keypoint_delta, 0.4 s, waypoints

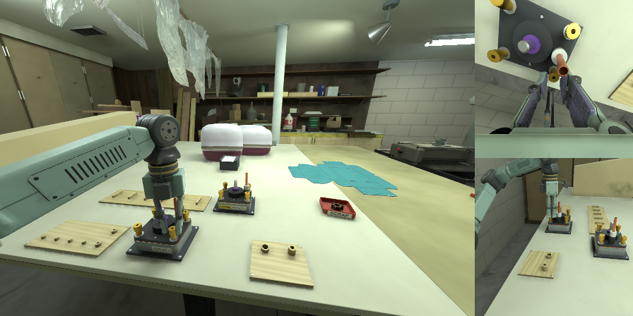R -171 284 349, 0 100 0, 98 0 22, 22. Base. Camera 376, 0 28 96, 100 0 0

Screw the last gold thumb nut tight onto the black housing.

R500500501508500517491500484 B500500500
